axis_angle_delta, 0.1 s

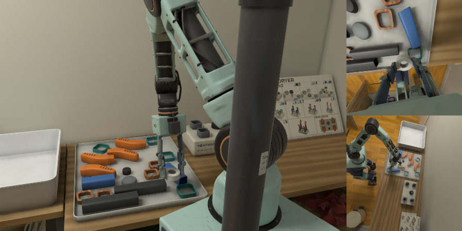R 394 -64 94, -22 6 -97, -16 -99 -2, 50. Base. Camera -317 415 608, 77 -52 -35, -56 -83 1

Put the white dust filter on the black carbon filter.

position: 1.8 -3.2 1.7; rotation: 0.01 -0.12 0.99 9.1; gripper: 4.1
base: 0.0 0.0 0.0
